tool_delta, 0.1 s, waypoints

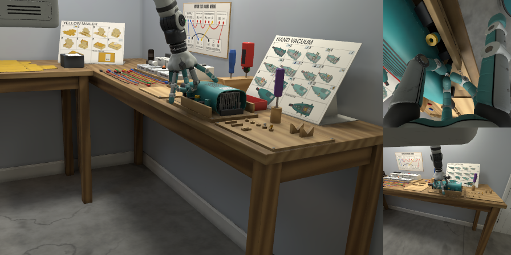R 0 264 1420, 26 96 9, -62 9 78, 12, tips 0 -14 132, 105 -34 136, 8 11 133, -9 11 132, -106 -34 134. Base. Camera 1179, 1 27 96, 100 -4 0

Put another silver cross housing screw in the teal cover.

R507503498500500500501t500500500i501500499m500500500r500501500l502501502 B500500500
